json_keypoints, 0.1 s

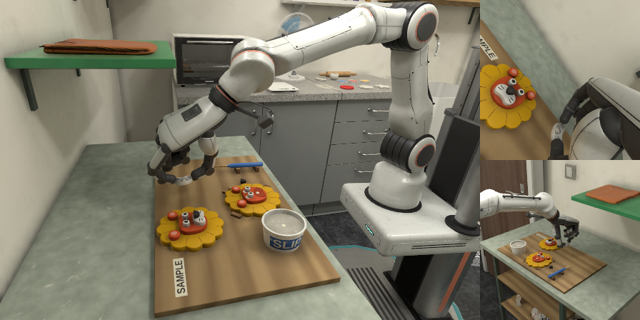R 717 165 59, 10 -23 -97, 95 32 2, 18, tips 24 40 155, 25 94 157, 9 64 90, -14 60 80, -31 59 72. Base. Camera 664 759 391, -11 -90 -43, -99 11 4
{"arm": {"points": [704.5, 192.3, 175.3, 698.9, 158.5, 58.8, 734.5, 170.7, 59.6], "thumb": [23.9, 39.9, 154.9], "index": [24.5, 93.9, 156.7], "middle": [9.0, 63.6, 89.9], "ring": [-14.5, 60.2, 80.1], "little": [-31.1, 59.2, 72.4]}, "base": [0.0, 0.0, 0.000]}

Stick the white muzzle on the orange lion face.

{"arm": {"points": [693.5, 197.2, 175.1, 689.6, 164.8, 59.1, 711.6, 168.5, 59.5], "thumb": [24.2, 44.4, 153.5], "index": [25.2, 89.8, 155.2], "middle": [9.1, 63.1, 90.2], "ring": [-14.7, 60.0, 80.3], "little": [-30.3, 58.7, 72.5]}}
